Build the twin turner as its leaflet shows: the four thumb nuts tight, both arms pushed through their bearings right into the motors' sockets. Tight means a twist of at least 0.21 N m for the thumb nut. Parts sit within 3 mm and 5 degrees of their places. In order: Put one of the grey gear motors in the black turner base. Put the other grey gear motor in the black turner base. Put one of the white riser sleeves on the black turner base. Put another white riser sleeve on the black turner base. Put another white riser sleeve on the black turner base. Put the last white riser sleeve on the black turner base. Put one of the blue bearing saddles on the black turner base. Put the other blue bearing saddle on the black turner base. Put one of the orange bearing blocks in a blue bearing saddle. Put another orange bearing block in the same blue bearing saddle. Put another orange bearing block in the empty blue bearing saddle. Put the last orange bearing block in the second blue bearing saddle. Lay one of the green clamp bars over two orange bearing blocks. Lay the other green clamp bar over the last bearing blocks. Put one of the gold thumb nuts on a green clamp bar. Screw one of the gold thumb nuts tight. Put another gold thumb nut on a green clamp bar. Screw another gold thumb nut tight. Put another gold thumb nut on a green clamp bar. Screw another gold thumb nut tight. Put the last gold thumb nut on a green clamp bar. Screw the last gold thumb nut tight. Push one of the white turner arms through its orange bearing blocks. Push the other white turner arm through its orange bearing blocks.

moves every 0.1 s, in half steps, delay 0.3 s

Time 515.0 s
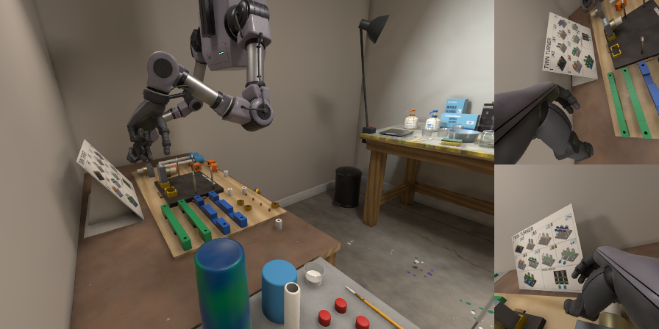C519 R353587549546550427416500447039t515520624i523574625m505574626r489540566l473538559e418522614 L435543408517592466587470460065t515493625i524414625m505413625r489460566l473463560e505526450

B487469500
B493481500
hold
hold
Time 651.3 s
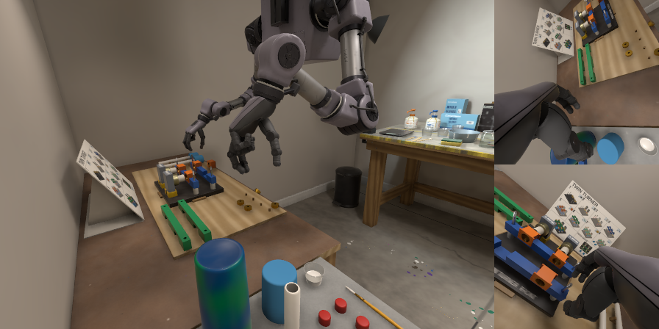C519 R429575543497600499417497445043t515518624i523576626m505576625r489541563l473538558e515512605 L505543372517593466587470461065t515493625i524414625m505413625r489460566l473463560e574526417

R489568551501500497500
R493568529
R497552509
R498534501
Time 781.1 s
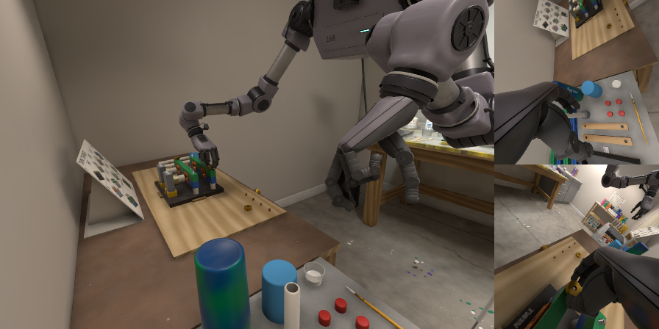C519 R456582490501600500571500430022t515528624i522566625m505565625r489540565l473538558e511518523 L546543328517592466587470461065t515493625i524414625m505413625r489460566l473463560e616526373

R500500500501582502500r500500497l500500498
R501500502500602500500t503522493l500501498
R500500500500608500500r500501497l500501498
R502502499498608501500
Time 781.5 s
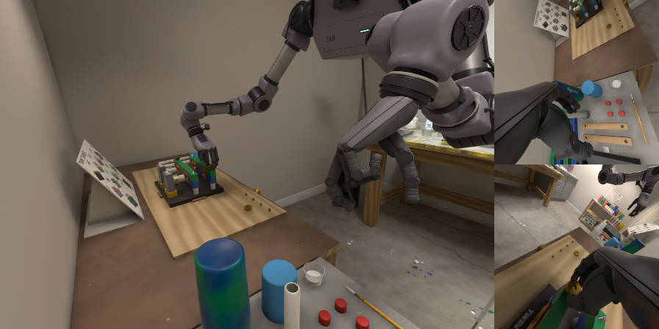C519 R456582490500600501563500422020t515529624i522566625m505564625r489540561l473538555e513518527 L546543328517592466587470461065t515493625i524414625m505413625r489460566l473463560e616526373

R502502499499606503500t502519494i499490497m500491497r500501498l500501498
R502500499499610503500t502518494m500492497r500501498
R502500499499606503500i499491497
R500500500499606503500t502517495i499491498m500493497r500501499l500501499
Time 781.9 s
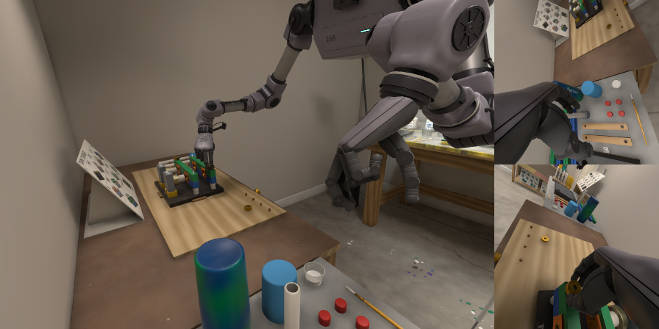C519 R456582490501600502502502400020t515529624i522566625m505564625r488541558l473539553e527517545 L546543328517593466587470461065t515493625i524414625m505413625r489460566l473463560e616526373

R499500498501606502500
R499500498502610503500
R499500498502608503500
R499500498504608502500
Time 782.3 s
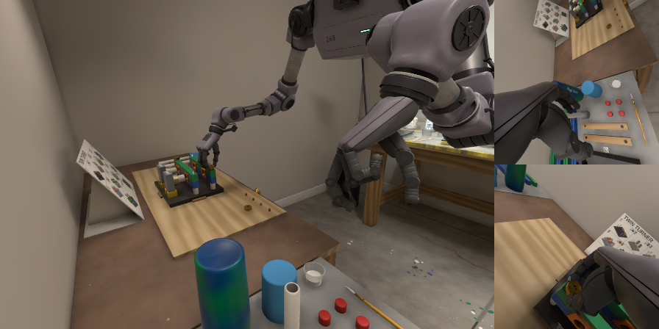C519 R456582490502600500425501433021t515529624i522566625m505564625r488542556l472540551e544522545 L546543328517593466587470461065t515493625i524414625m505413625r489460566l473463560e616526373

R497500499503608501500t503516495i499492498m500493498
R497500499503606501500
R497500499504608502500m500494498
R499500498504608499500t502516496i499493498
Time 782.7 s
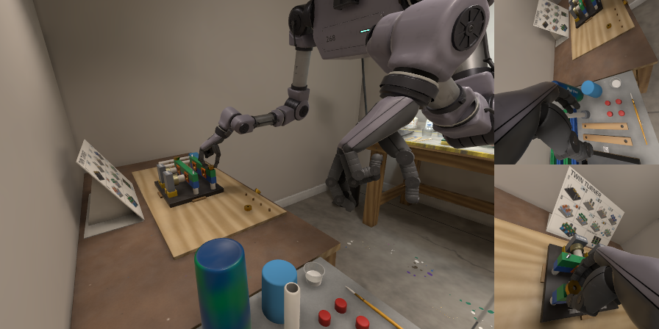C519 R456582490501600499400501506021t515529624i522566625m505564625r488543556l472540550e554531524 L546543328517592466587470461065t515493625i524414625m505413625r489460566l473463560e616526373

R499500498504610499500
R498500501503606501500
R498500501503602501500t502512497i500495499m500496499
R498500501503580498500t501504499i500498499m500498499
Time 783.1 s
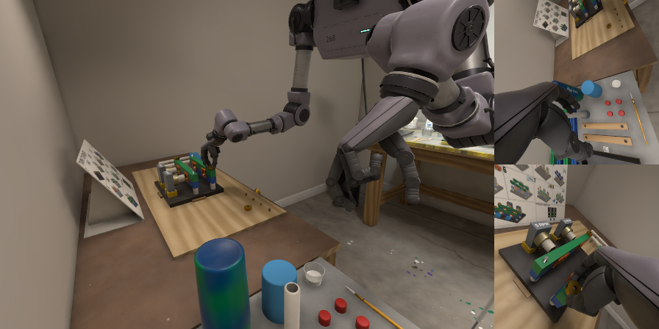C519 R456582490500600499433501574021t515528624i522565625m505564625r488543556l472540550e548534504 L546543328517592466587470461065t515493625i524414625m505413625r489460566l473463560e616526373

R500500500503554498500t501500500i500501500m500500499
R500500500502526499500t502499500m500500499
R500500500501500497500i500501500m500501500
R500500500501456497500t501500500i500501500
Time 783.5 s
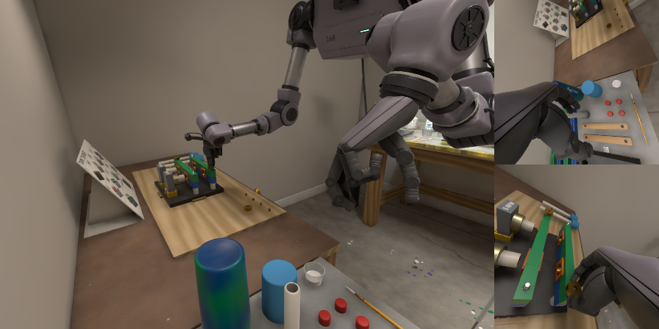C519 R456582490499600500496500600022t513528624i522565625m505565625r488543556l472540550e534531493 L546543328517592466587470461065t515493625i524414625m505413625r489460566l473463560e616526373

R500502500499414498500t501498500i500503500m500503500
R503502501500394500500t500497500i500503500m500504500
R501500502500388500500
R501498502498388501500t500499500i500501500r500498504l500498504
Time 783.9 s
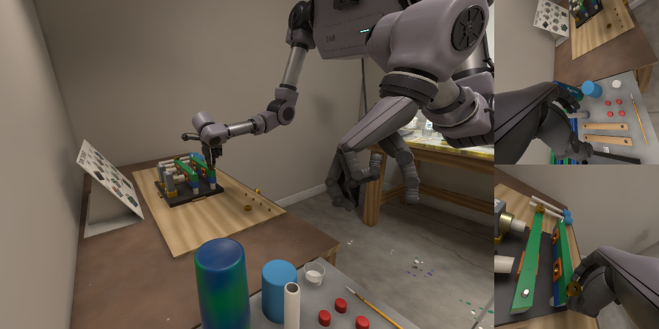C519 R455582490501600500494500600026t514525624i522567625m505566625r488543556l472540550e533531493 L546543328517592466587470461065t515493625i524414625m505413625r489460566l473463560e616526373

R501500502498388501500r500497506l501497505
R501500502498390501500i500501500r500498507l501498506
R500498500498392501500t501503500i500499500m500499500r500500507l500499506
R500496500498418501500t501506500i500496500m500495500
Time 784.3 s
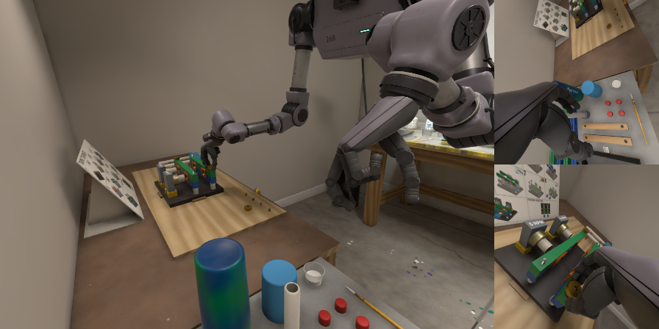C519 R456582490501600501425501566032t514523624i522569625m505570625r488542557l472540551e549534506 L546543328517593466587470461065t515493625i524414625m505413625r489460566l473463560e616526373

R500498500498446501500t500509500i499492500m500492500
R499500498498474501500t500505500i499490500m500490500
R500500500t501508498i500499499m500499499r500500499l500500499
Rt502521493i500494497m500496497r500500497l500500498
